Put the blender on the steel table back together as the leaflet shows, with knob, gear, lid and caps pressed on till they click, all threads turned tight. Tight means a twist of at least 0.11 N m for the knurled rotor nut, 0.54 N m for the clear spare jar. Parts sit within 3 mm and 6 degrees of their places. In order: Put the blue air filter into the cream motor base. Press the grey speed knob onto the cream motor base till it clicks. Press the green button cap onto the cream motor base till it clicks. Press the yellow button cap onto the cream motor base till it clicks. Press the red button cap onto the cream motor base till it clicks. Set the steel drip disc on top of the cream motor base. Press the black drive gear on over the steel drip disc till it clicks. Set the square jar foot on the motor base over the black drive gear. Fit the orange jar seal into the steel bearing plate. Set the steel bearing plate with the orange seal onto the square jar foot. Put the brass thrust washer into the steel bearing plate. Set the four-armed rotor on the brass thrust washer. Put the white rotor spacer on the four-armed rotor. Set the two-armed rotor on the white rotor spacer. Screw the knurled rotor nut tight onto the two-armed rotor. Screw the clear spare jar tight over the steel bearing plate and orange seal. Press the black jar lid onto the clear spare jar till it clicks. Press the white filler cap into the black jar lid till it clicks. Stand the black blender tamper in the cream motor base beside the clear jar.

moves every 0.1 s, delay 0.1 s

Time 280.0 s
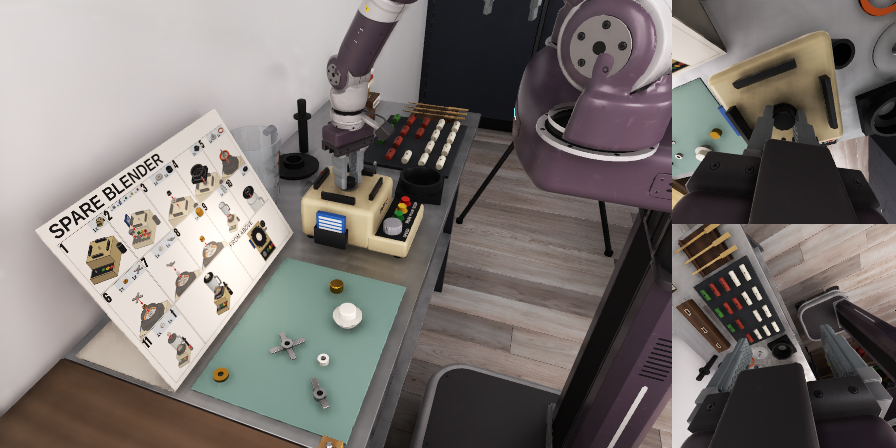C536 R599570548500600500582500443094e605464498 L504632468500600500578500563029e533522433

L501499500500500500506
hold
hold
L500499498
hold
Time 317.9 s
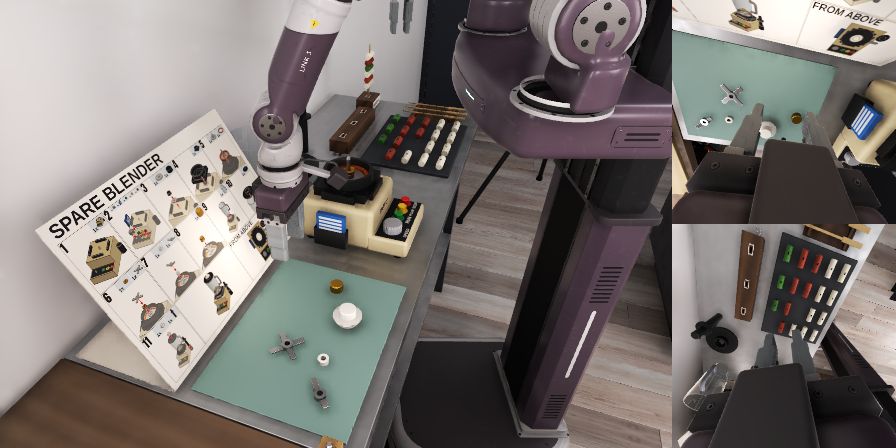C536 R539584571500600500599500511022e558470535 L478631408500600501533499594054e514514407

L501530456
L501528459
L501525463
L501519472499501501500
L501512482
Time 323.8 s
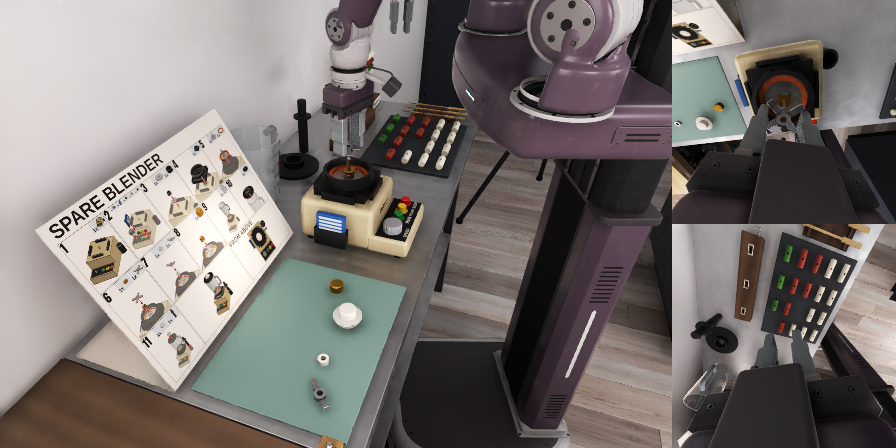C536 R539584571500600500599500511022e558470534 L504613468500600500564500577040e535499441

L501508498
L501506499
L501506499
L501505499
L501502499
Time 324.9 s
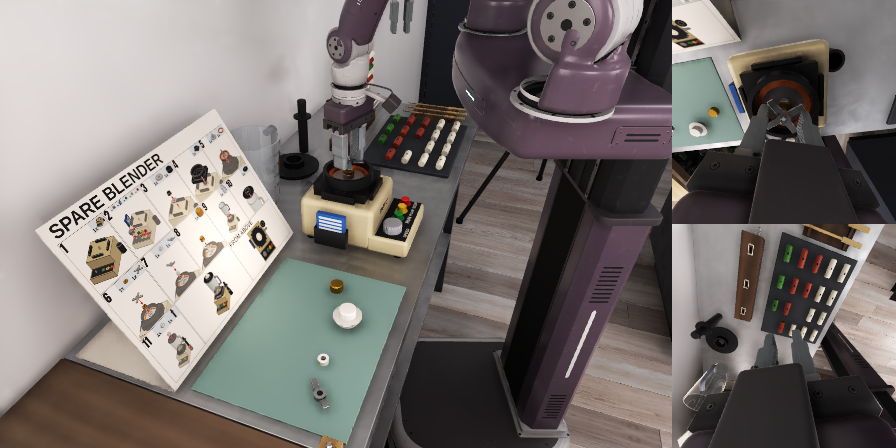C536 R539584571500600500599500511022e558470534 L504621468500600500564500577040e533505443

L501506499
L501504499
hold
hold
hold
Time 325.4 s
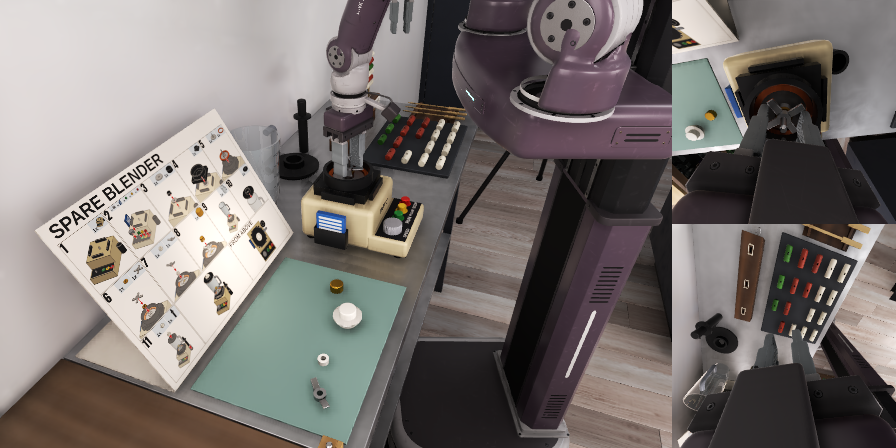C536 R539584571500600500599500511022e558470534 L505624467500600500564500577040e532507443

L501500499500500500510
L501499499500500500508
hold
hold
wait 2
L500491499
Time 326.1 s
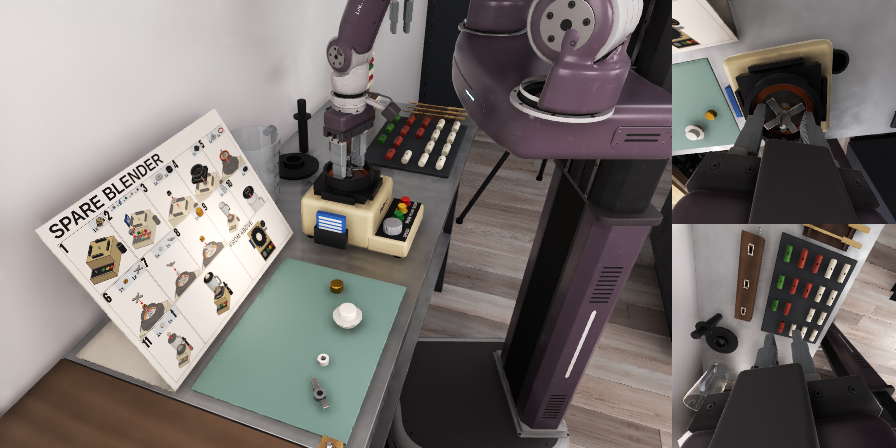C536 R539584571500600500599500511022e558470534 L505624467500600500564500577048e532507443

L500481498
L500474492
L499472483
L497484467
L496500452500499499500
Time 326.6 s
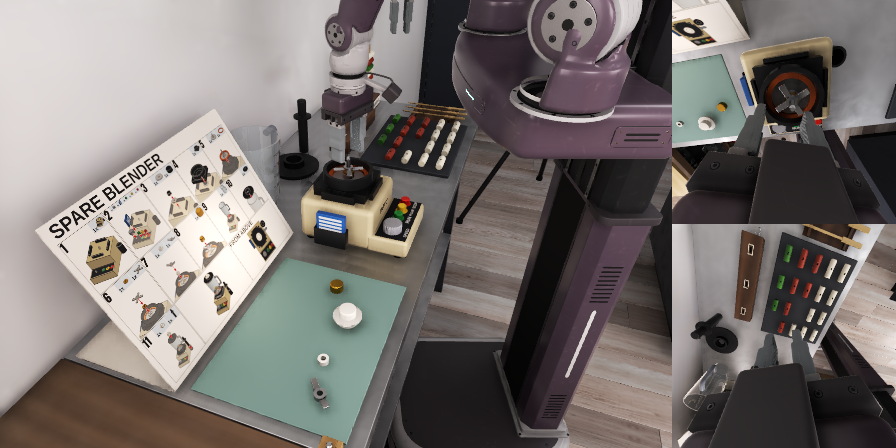C536 R539584571500600500599500511022e558470534 L504614464499600500564500577048e534499439

L494513448500498499500
L494520448499497500479
Re500500501 L495522449499496500500e488514476
L495523449499496500500
L495523449499495501500
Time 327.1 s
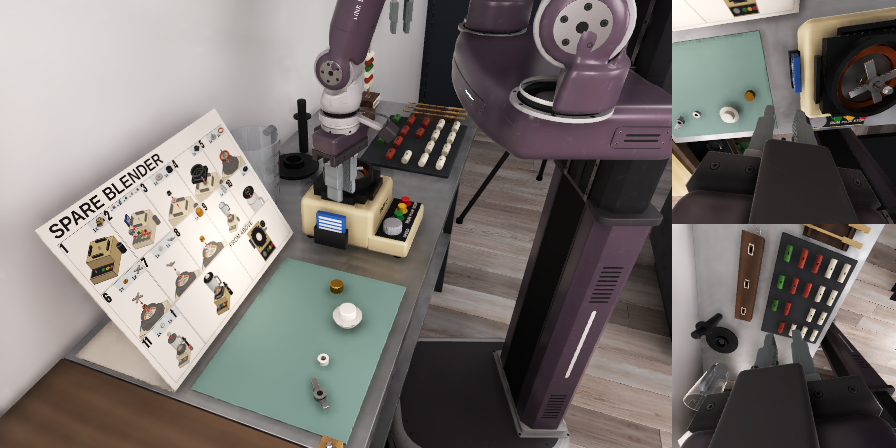C536 R539584571500600500599500511022e558470535 L500621435501600501560499580027e529500425

L495523449499494501500
L495523449499494500500
L495523449499494500500
L495523448499495501500
L495523449499495501500
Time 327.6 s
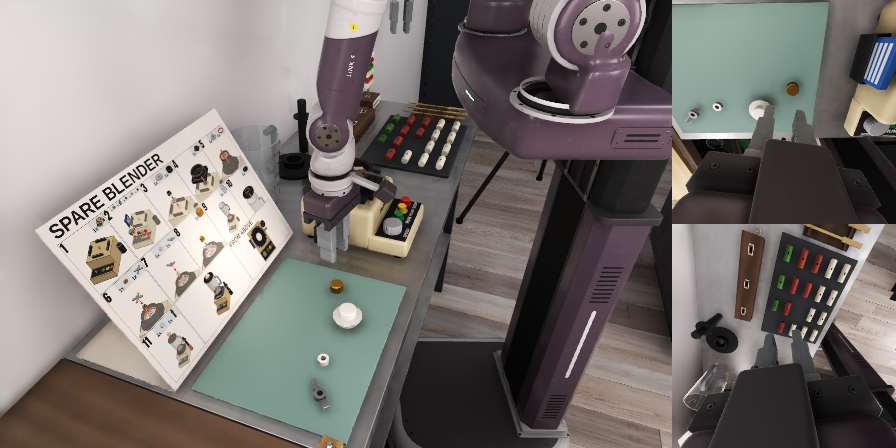C536 R539584571500600500599500511022e558470535 L497634408501600501552499586027e521510409

L495523449499495501500
L494523449499495501500
L495522452499496500500
L496519457499498500500
L498514467
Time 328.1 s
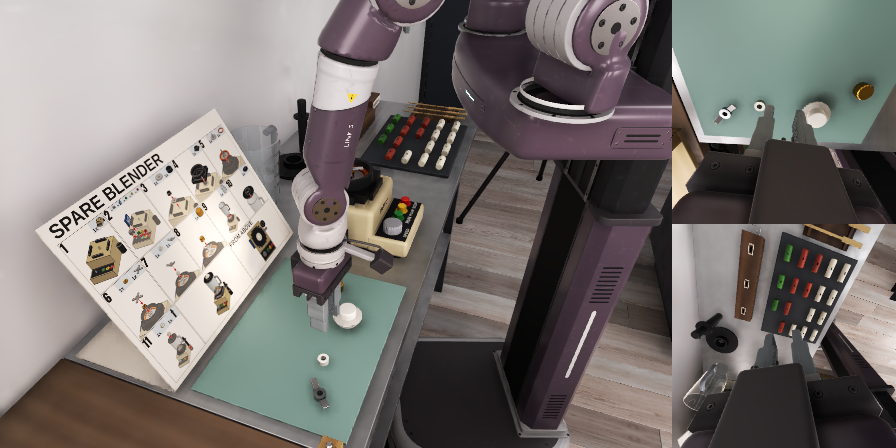C536 R539584570500600500599500511022e558470535 L494646382501600501545499589027e516522390

L498509478499499501500
L499505489
hold
hold
hold
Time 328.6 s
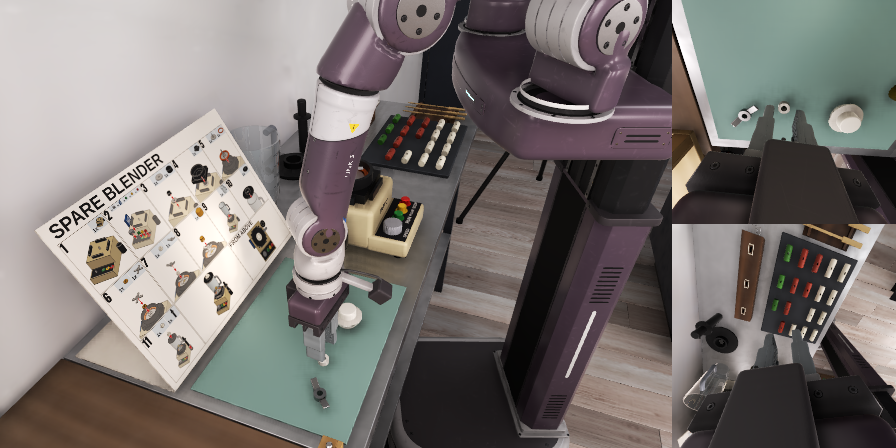C536 R539584570500600500599500511022e558470535 L493650374500600500544500590027e516527383

L502507500
L502515500
L501517499
L501514499
L501508500
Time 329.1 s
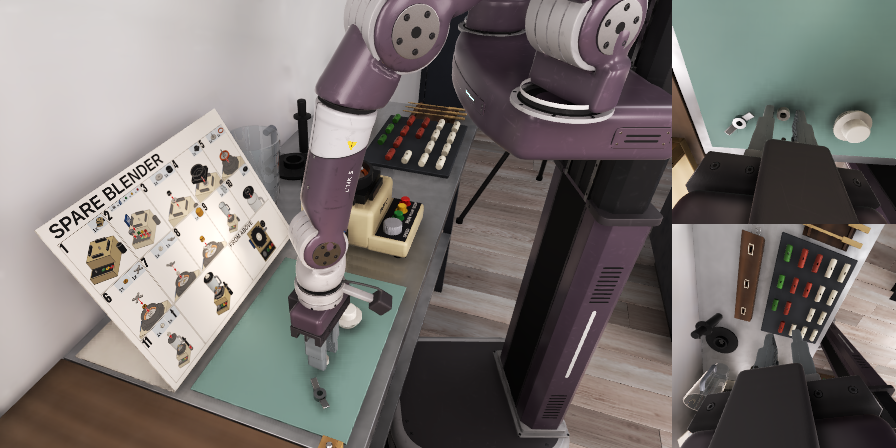C536 R539584570500600500599500511022e558470535 L493656374500600500544500590027e515532383

hold
hold
hold
L500499499500499500473
hold
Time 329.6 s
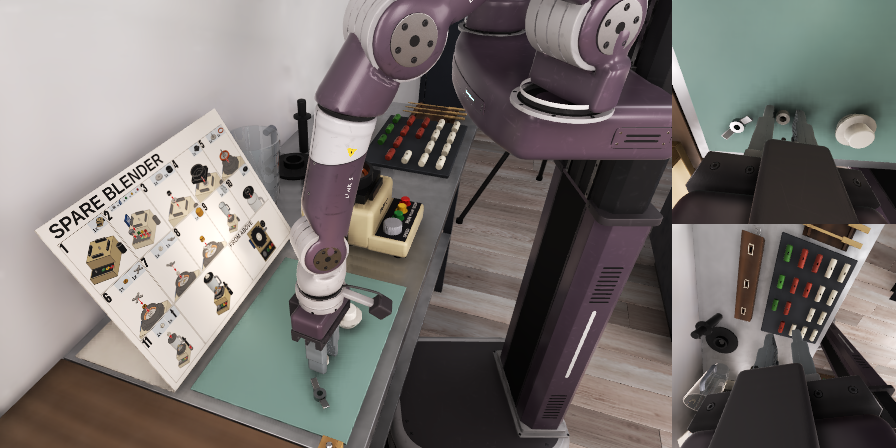C536 R539584570500600500599500511022e558470535 L493657374500600500544500590022e515534383

L501499500
hold
L501495501
L501488502
L502481511e506484509
Re499499501 L504477524e505478518
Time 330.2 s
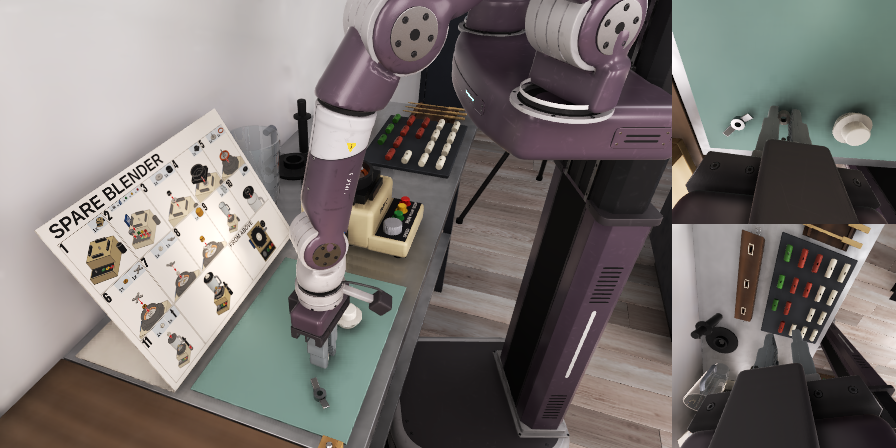C536 R539584570500600500599500511022e558470535 L493655374500600500543500590017e515532383

L505476536
L507476543
L507476546
L507477547
L507478547501501499500
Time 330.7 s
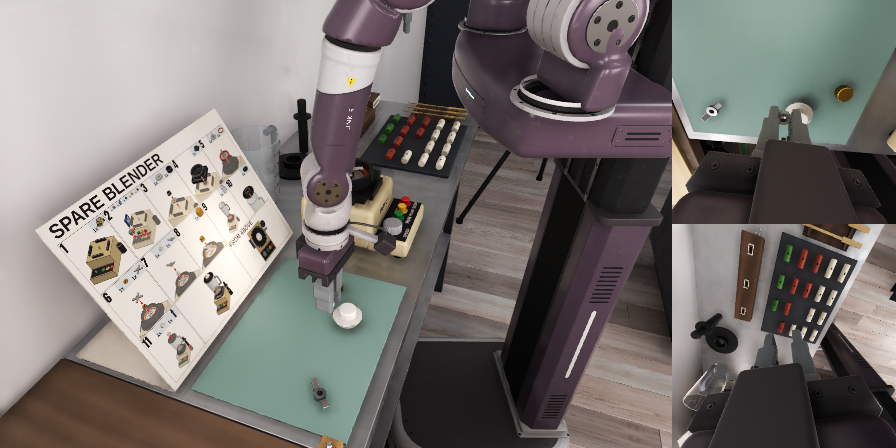C536 R539584571500600500599500511022e558470535 L495642394499600499543501590017e518519397

L507478547
L507478547501502500500
L507477547
L506477547501501499500
L506477547501501499500
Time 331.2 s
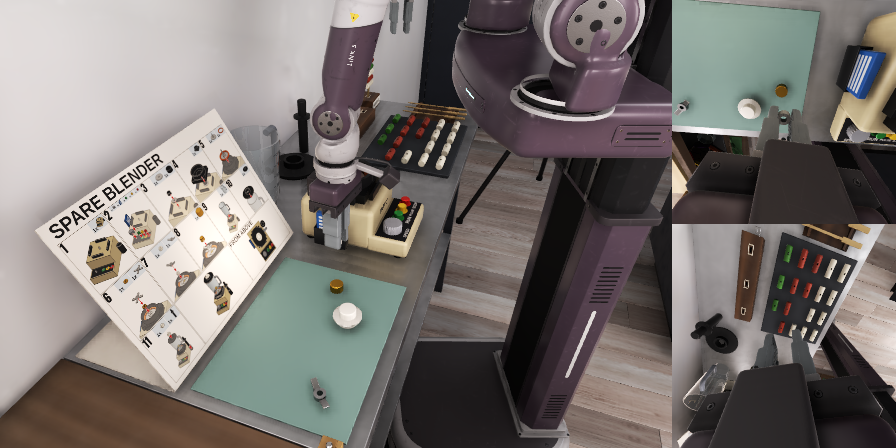C536 R539584571500600500599500511022e558470535 L499630420499600499545501589017e523507416

L507477547
L507478547501501500500
L506478547
L506478547
L506479546501498499500
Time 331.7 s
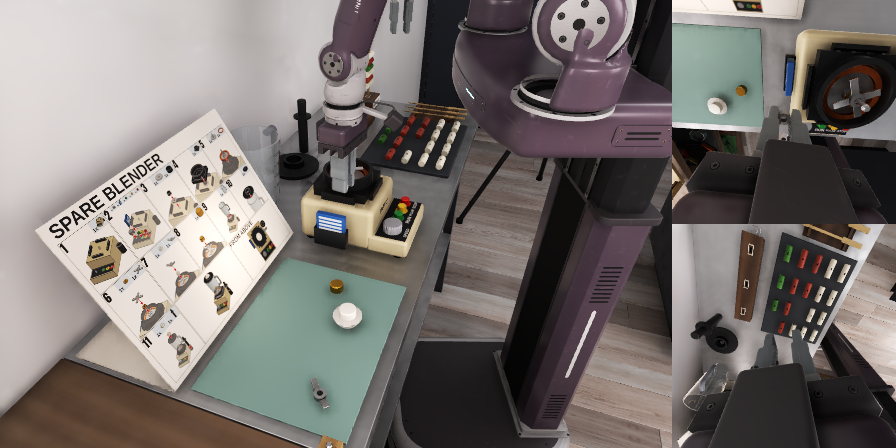C536 R539584571500600500599500511022e558470535 L502618446499600499547501588017e531499430

L506482543
L505486535501498499500
L503491525501498500500
L502495514
hold
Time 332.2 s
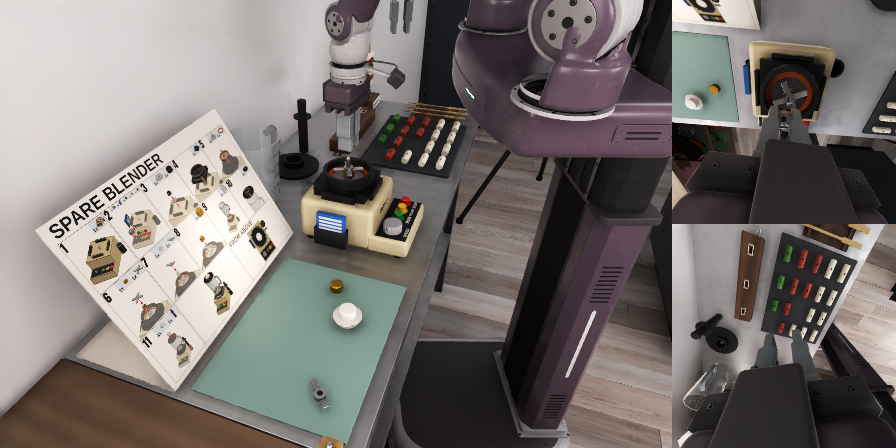C536 R539584571500600500599500511022e558470535 L504610465500600499544501590017e536496439

hold
hold
hold
L501507500
L501514500
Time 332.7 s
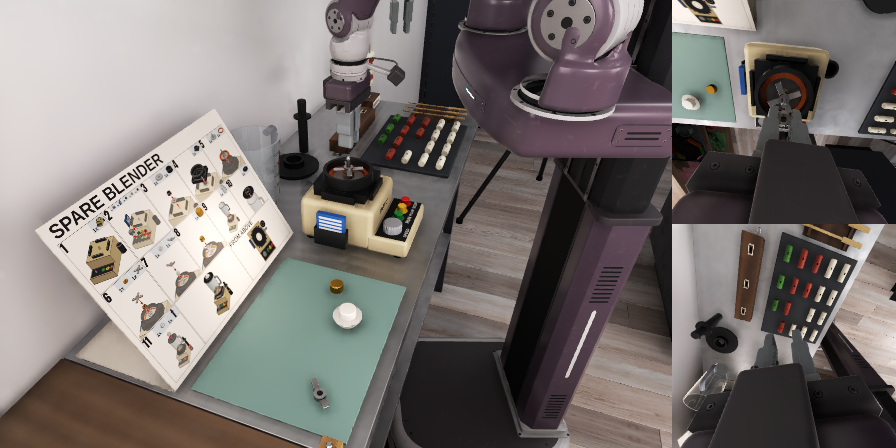C536 R539584571500600500599500511022e558470535 L504609468500600500544500590017e536496440

L500514499
L500511499
L501508498
L501506499
L501506499
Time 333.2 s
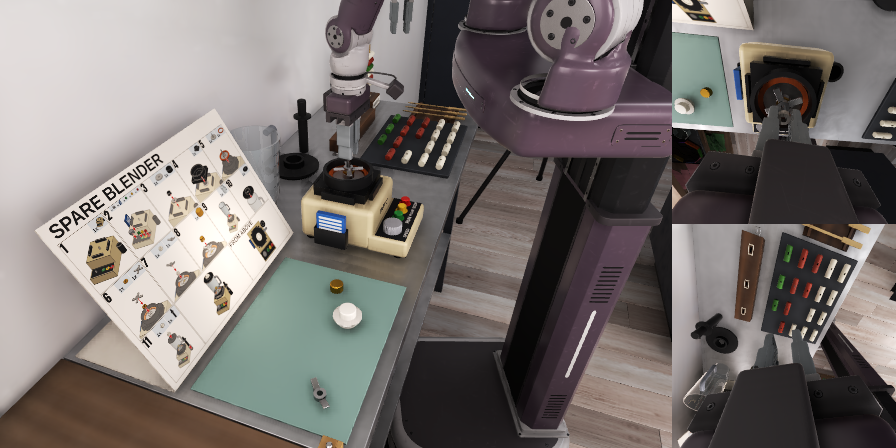C536 R539584571500600500599500511022e558470535 L504616468500600500544500590017e534501442

L501505499
hold
L500502499
hold
hold
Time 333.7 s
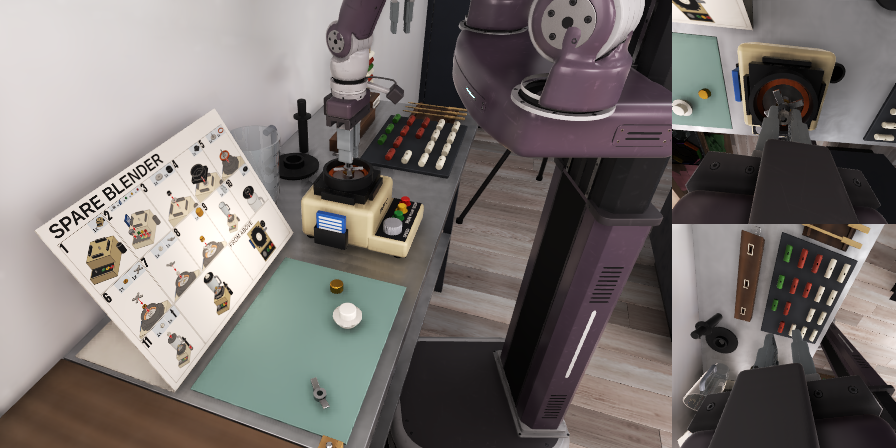C536 R539584571500600500599500511022e558470535 L504618468500600500544500590017e533502442

L500500499
L500499499
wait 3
L501500498
L501501498
L501502499
hold
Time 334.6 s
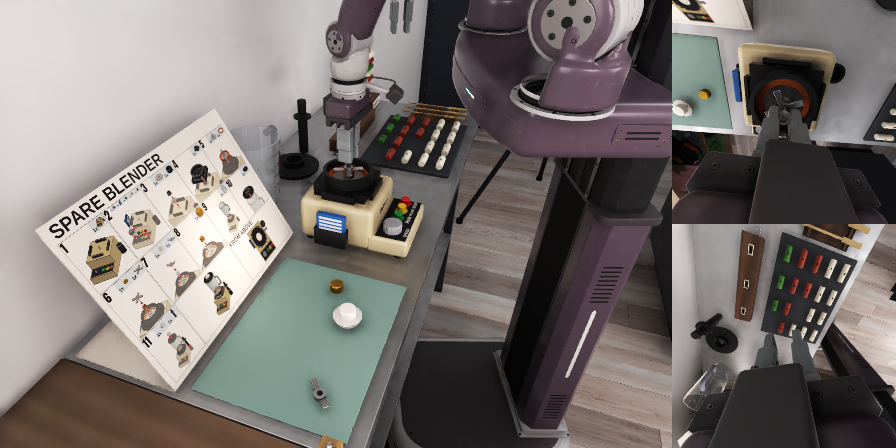C536 R539584571500600500599500511022e558470535 L504618468500600500544500590017e533502442

hold
L501500499
L501499498
L501498499
hold
L501500499
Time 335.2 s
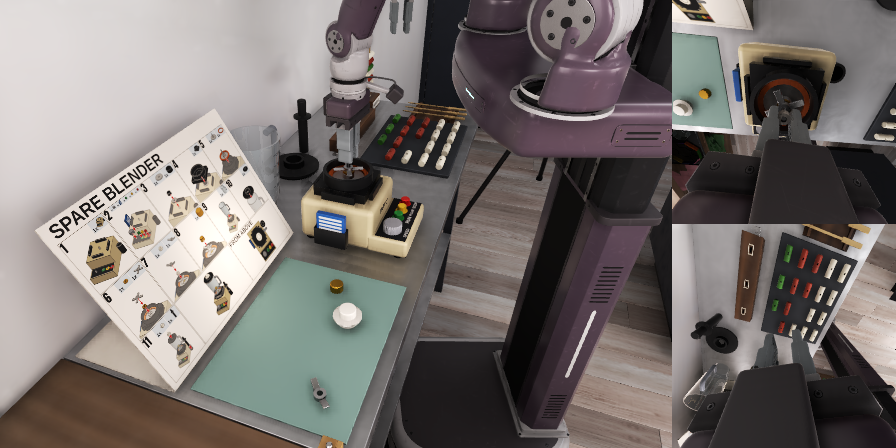C536 R539584571500600500599500511022e558470535 L504618467500600500544500590017e533502442

L501501498
L501501499
L501501499
hold
hold
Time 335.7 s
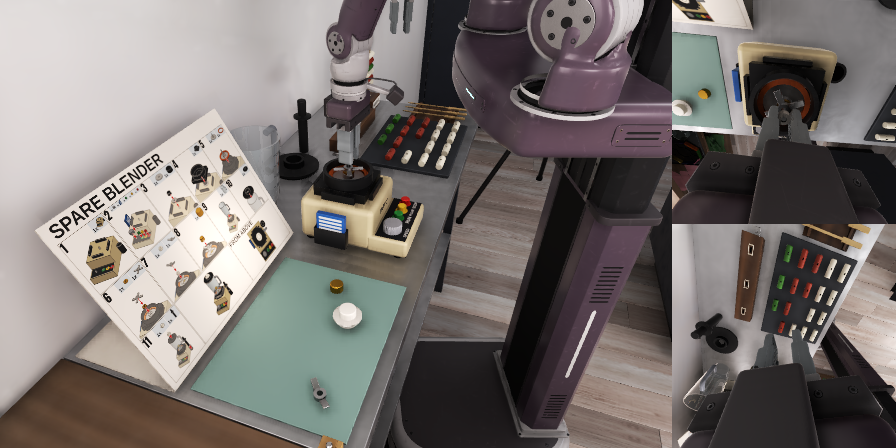C536 R539584571500600500599500511022e558470535 L505618467500600500544500590017e533503442

hold
Re500500500 L501504499e501506499
L501508499
L501508499
L501506499
hold
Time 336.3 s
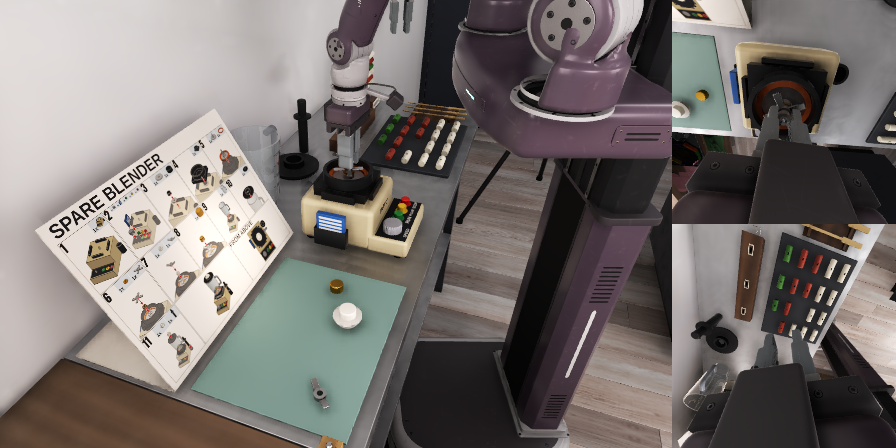C536 R539584571500600500599500511022e558470535 L505621467500600500544500590017e533505442

hold
hold
L501499500500500500510
L501499500500500500508
hold
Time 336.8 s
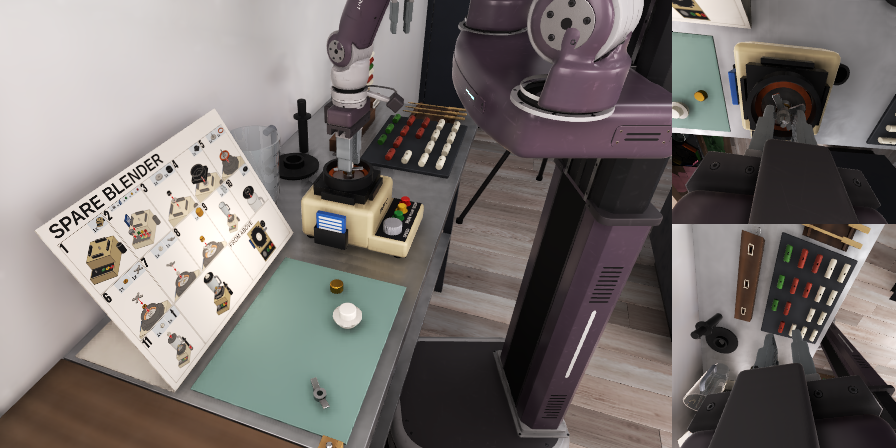C536 R539584571500600500599500511022e558470535 L505622468500600500544500590027e533506443

hold
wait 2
L500491499
L500482497
L500478485500503500500
L498479472500507500500
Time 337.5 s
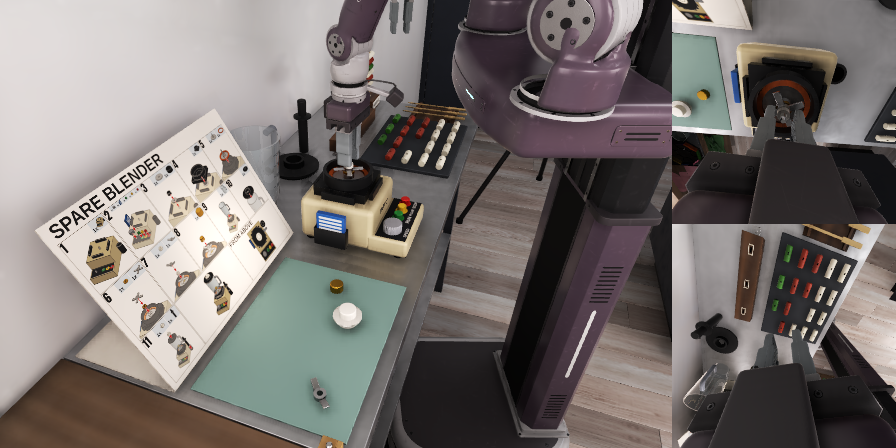C536 R539584571500600500599500511022e558470535 L504618467500600500544500590025e534503442

L496491459500509499500
L495505450500511499504
L495514447500511500500
L495517448500510500500
L496519448499509500500
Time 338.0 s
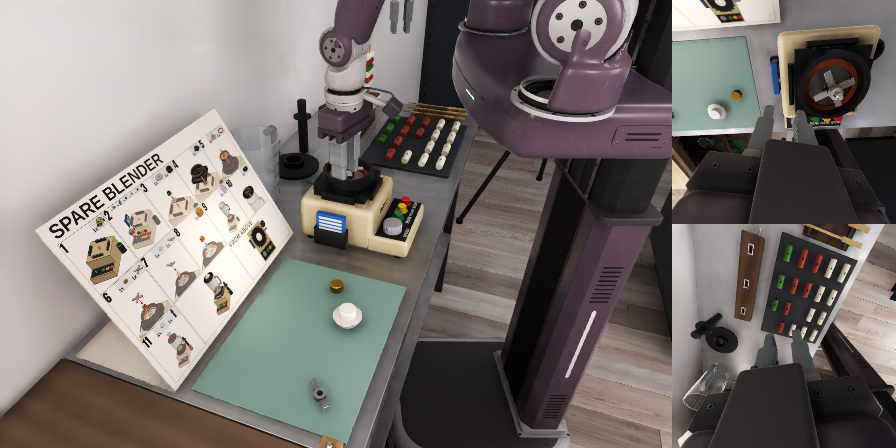C536 R539584571500600500599500511022e558470535 L502616446500600501558499581029e532498429

L495520448499508501500
L495520448499508501500
L495519447499508500500
L495519447500507500500
L495520448500507501500
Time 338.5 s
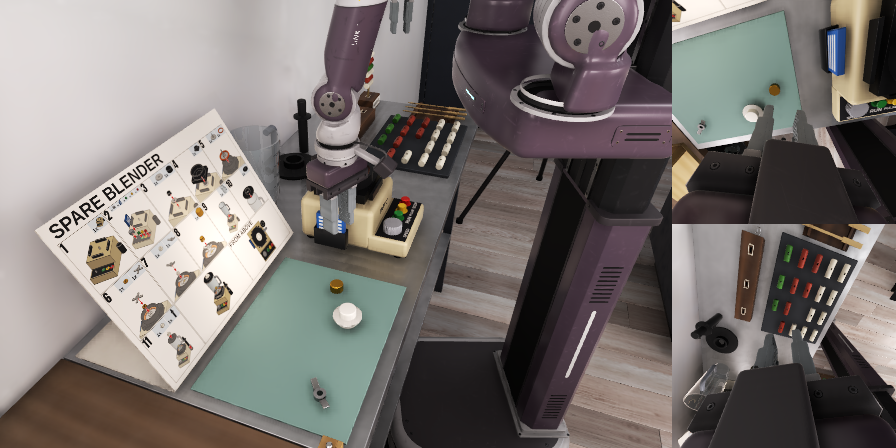C536 R539584571500600500599500511022e558470535 L499626418501600501571499571029e524504414

L495520448499508501500
L495519448499508501500
L495519448499508500500
Re499500500 L496520448499509500500e499523466
L495520448499510501500
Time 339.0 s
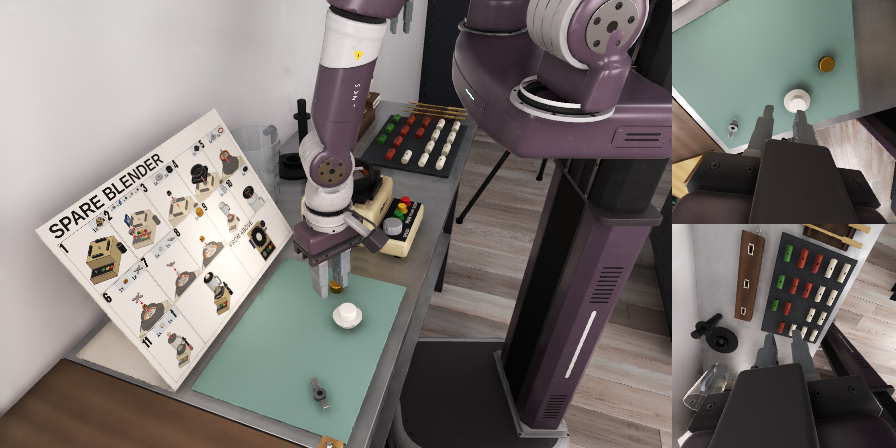C536 R539584571500600500599500511022e558470535 L496637390501600501580499560029e519514394

L495519448499510501500
L496518451499511501500
L496516456499511500500
L497512466498508500500
L499508478499505501500
